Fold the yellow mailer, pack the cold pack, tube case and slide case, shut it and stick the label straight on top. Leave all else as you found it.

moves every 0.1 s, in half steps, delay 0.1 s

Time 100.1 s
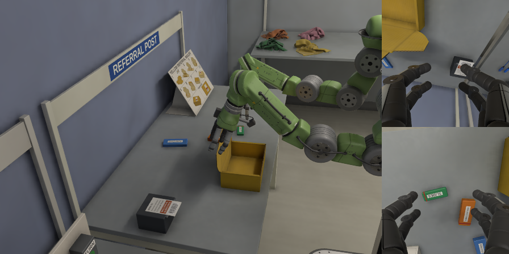C529 R550704653499600500467500406093t519445646i518555647m482555647r482445647e613657610 L508665520464593511489507401050t518533647i518467647m482467647r482533647e589653495

B548459526
B550458527
B550458527
B550458527
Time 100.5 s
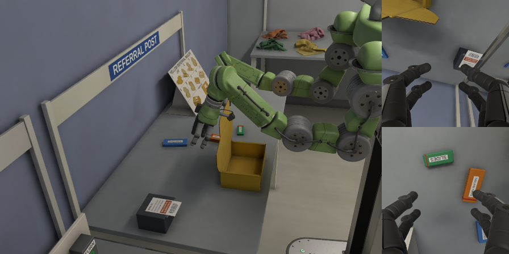C529 R523704666499600500475500403093t519445646i518555647m482555647r482445647e589657627 L492665530464593508497507400050t518533647i518467647m482467647r482533647e575653512

B548460526
B544463523
R503496497 B539467520
B533472518
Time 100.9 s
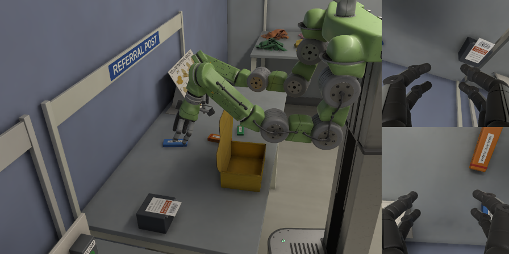C529 R497705676500600500482500402093t519445646i518555647m482555647r482445647e566657642 L476665538463593505504507400050t518533647i518467647m482467647r482533647e561653525

B525478515
B517485510
B510492505
hold
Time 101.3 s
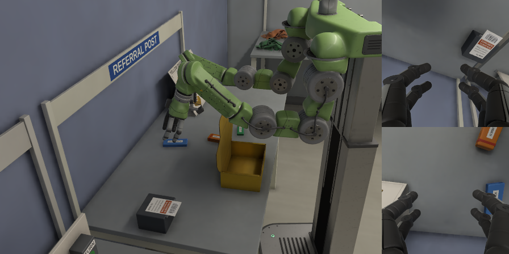C529 R486705679500600500485500401093t519445646i518555647m482555647r482445647e556657647 L469665541463593504507507401050t518533647i518467647m482467647r482533647e555653531

hold
hold
hold
hold
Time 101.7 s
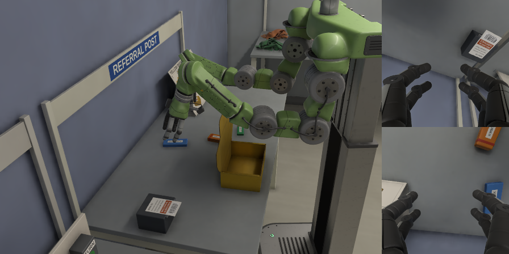C529 R487704679499600500485500401093t519445646i518555647m482555647r482445647e556657647 L470665540463593504507507401050t518533647i518467647m482467647r482533647e554653531

R517502511500512500500 L503506522495506491500t500502500i500497500m500498500r500502500
R541500522500524500500 L511510545490510484500t500508500i500492500m500492500r500507500
R569498540500530500500 L525514572489514481500t500513500i500487500m500487500r500513500
R590498551500532500500 L537520595486516479500t500515500i500484500m500484500r500516500
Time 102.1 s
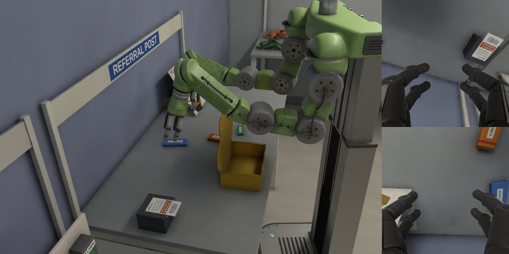C529 R492704682499600500474500404094t519445646i518555647m482555647r482445647e559659648 L471667547471596501503502400059t518538647i518463647m482463647r482537647e553650533

R598498557499532498500 L542522604487516481500
R598500557499532498500 L544524603488514483500
R596502556499532498500 L545526601488512485500t500502500
R594500556499532498500 L547528600488512485500
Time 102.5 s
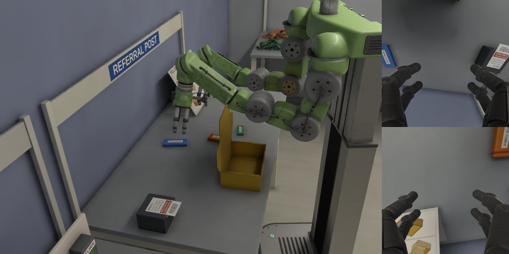C529 R515705697499600500448499414094t519445646i518555647m482555647r482445647e574663650 L482673572486599493490491401085t518551647i518449647m482449647r482551647e554644547

R596498556499532498500 L549528597489512487500
R592500553501532497500 L550528597490512489500
R575500540501532497500 L554528595489512491500
R552498527499528498500 L556530595489512491500
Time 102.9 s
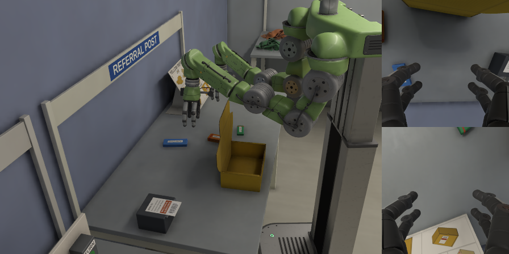C529 R534705708499600500429500429094t519445646i518555647m482555647r482445647e583664652 L493680594493598484480483404086t518551647i518449647m482449647r482551647e556642560

R526498514 L556532595491510493500
R508500504502504499500 L555534593491510493500
Re498506501 L555538591494510494500e512484559
R501498496 L556540589494510496500
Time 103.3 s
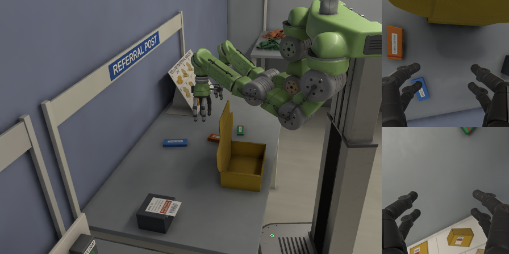C529 R537705710500600500424500435094t519445646i518555647m482555647r482445647e584665652 L503686612497597477472477407086t518551647i518449647m482449647r482551647e557641570

Re496492501 L557544586497510497500
L559550583499512498500
L555556580503512501500
L550562572506510504500
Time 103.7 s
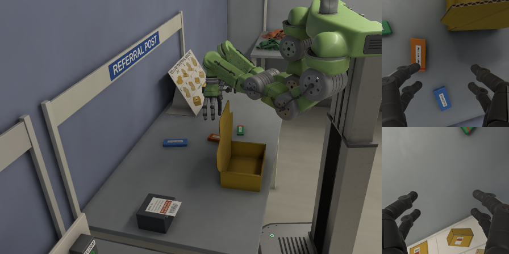C529 R537705710500600500425500434094t519445646i518555647m482555647r482445647e584664652 L516697632497596473464474410086t518551647i518449647m482449647r482551647e561641583

L536560549511510507500
L522548526515508507500
L510528509512504504500
L504508499
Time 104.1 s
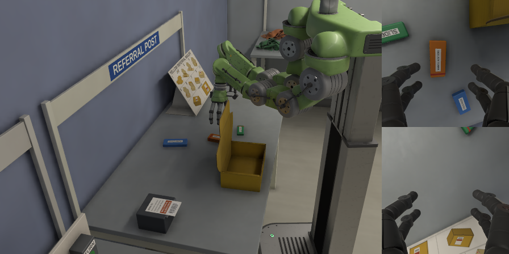C529 R537705710500600500425500434094t519445646i518555647m482555647r482445647e584664652 L522709642492598480459479411086t518551647i518449647m482449647r482551647e566653587

hold
hold
hold
hold
